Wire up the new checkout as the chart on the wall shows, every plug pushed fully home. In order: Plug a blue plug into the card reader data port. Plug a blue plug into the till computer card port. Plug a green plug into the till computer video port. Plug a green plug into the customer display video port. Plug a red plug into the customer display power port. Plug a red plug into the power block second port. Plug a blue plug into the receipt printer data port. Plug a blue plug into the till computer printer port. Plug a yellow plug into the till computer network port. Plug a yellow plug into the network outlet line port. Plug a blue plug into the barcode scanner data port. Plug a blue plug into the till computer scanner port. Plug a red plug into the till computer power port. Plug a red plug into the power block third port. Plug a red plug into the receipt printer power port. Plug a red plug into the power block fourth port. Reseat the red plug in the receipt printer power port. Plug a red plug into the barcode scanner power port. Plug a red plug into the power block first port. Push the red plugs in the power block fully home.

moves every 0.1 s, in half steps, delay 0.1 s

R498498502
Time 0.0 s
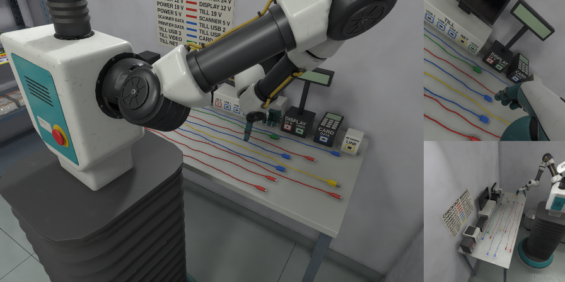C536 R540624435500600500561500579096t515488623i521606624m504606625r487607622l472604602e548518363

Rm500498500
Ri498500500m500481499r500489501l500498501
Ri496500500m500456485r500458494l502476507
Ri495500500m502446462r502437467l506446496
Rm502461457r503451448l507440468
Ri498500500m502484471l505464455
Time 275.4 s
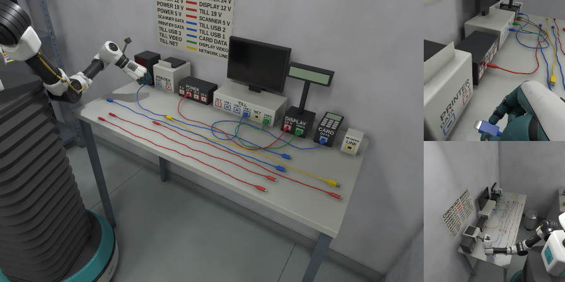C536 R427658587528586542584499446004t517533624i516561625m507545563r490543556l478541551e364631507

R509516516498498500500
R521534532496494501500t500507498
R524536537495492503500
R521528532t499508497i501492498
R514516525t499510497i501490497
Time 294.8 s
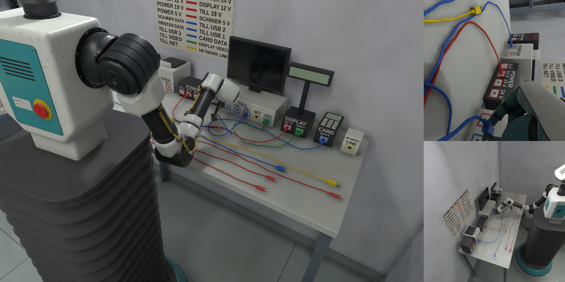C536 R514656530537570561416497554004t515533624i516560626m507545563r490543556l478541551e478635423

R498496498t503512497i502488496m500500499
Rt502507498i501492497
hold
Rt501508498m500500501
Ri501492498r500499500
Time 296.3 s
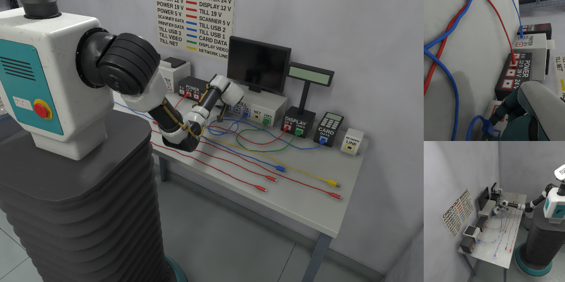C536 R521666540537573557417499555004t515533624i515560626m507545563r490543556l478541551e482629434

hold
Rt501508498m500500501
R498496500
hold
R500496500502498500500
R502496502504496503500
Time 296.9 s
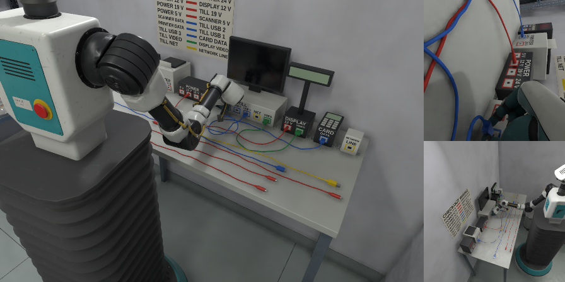C536 R521666540537573557416500555005t515532624i515560626m507545563r490543556l478541551e482629435

R503496505504494503500
R503496505
R501496504
R501496504
R501496504t501510497i502490496
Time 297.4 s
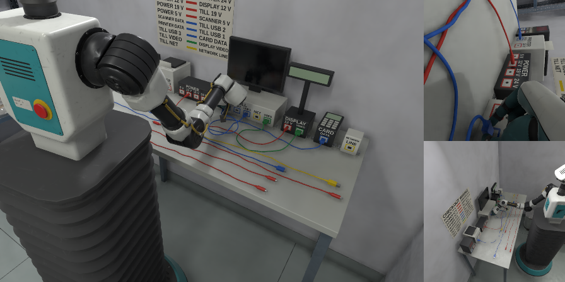C536 R522666541534573559415498552005t516532624i515560626m507545563r490543556l478541551e485627436

R501496504t501512497i502488496
Rt500514496i502487496m500500499
Rt500516495i502486495
Rt501517495i503484494
Rt501521492i504479491
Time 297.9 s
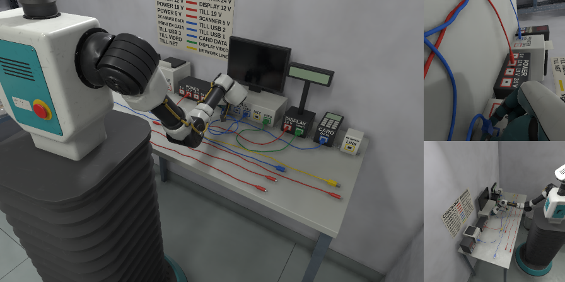C536 R522666542534573559415498552004t516533624i516559626m507545563r490543556l478541551e485627436

R501496504499496496500t503531486i506470485m500500501
R501496504497494493500t503533485i505469484
R503494507499492494500
R505492507501494496500
R506492509500496498500
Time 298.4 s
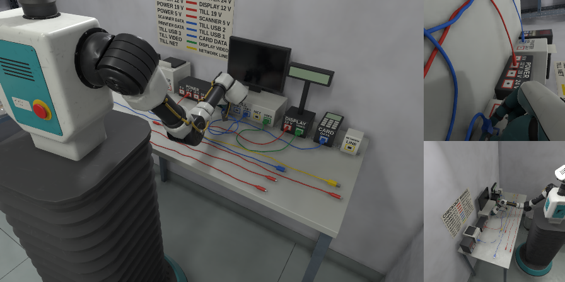C536 R522666542534572560412501548003t517534624i516559626m507545563r490543556l478541551e486626437

R506494509
R506500509
R506506509
hold
R506500509t500531485i506468483m500500499
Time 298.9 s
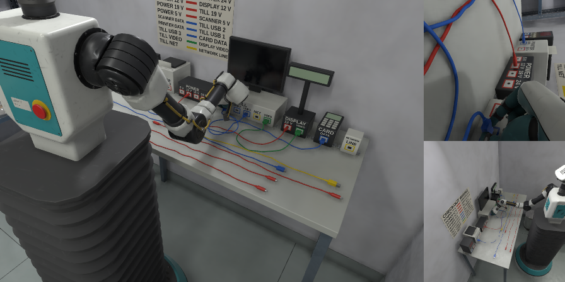C536 R523666542533573560412501547003t518534624i516559626m507545563r490543556l478541551e487625438

R506494509
R506490509
R506490511
hold
R506498511
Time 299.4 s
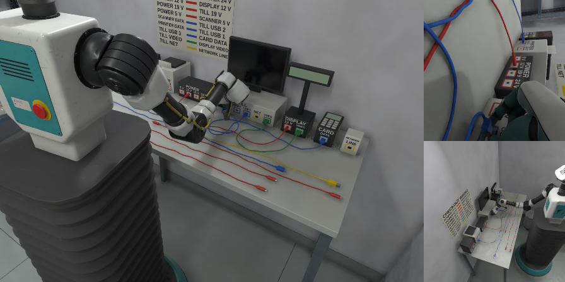C536 R523666543533573560412501547003t518534624i517559626m507545563r490543556l478541551e487625439

R506504511
R508504512
R508502514
R506496511
R504494511
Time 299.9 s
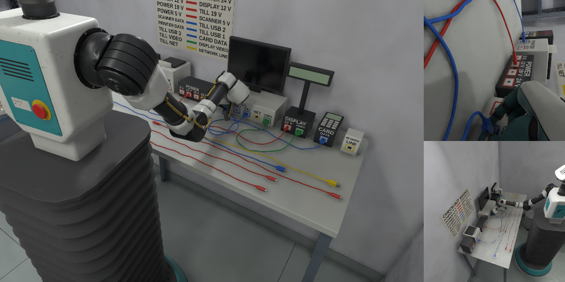C536 R523666543533573560412501547003t517535623i517560626m507545563r490543556l478541551e487624439

hold
hold
hold
R501496504
R496496497t499524490i504474488
R496496497t500508497i501491497
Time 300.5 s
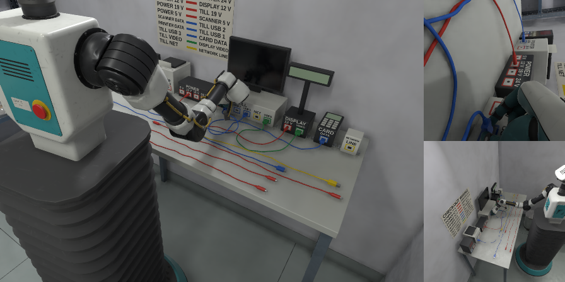C536 R523666543533573560412501548003t517534624i517560626m507545563r490543556l478541551e487625439

Rt501499500i501501500
Rt501497500i501503500
Rt500495500i500504500
Rt499493500i499506499m500499505r500498503l500500503
Rt498496501i499504500m499499506r500499503l500499503
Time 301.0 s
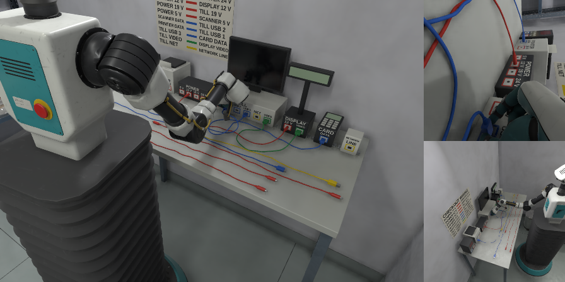C536 R523666543534572560412501548009t518530624i517564626m507545563r490543556l478541551e487625438

Ri499502500m499500506r500498506l501498506
Rm500500506r500499503l500499504
Rt499500500m500500505r500500502l500500503
R496494497m500499504r500500502l500500502
R493478493m500500502
